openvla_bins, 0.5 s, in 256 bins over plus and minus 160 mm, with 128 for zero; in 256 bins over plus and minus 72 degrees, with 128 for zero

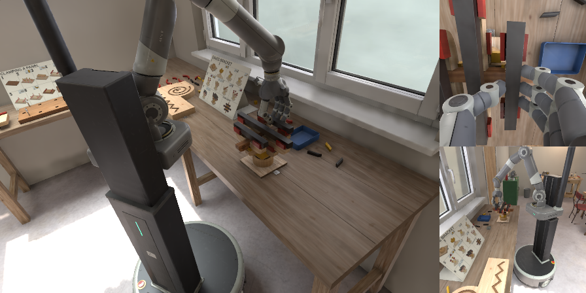R 225 -119 1060, 17 78 60, 83 -44 34, 18, tips 0 -22 175, 30 19 178, 0 19 178, -30 19 178. Base. Camera 754, -11 -81 -58

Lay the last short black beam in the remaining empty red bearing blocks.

129 133 131 128 128 128 7 128 110 135 128 137 131 128 137 131 128 136 131 128 128 128
